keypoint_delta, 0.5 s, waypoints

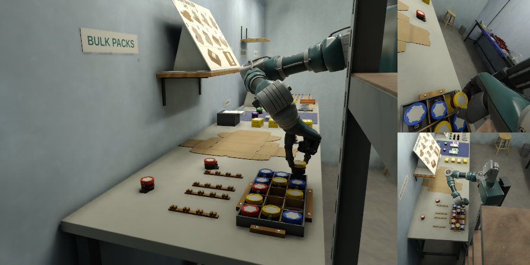R 283 287 807, 1 100 2, 92 -1 40, 22, tips 15 21 124, 15 72 125, 6 45 63, -10 43 56, -22 42 51. Base. Camera 367, -1 23 97, 100 3 0

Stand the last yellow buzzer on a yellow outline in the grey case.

R499531500518500506490500494t501510499i501490498m500500500r500500500l501499501 B500500500
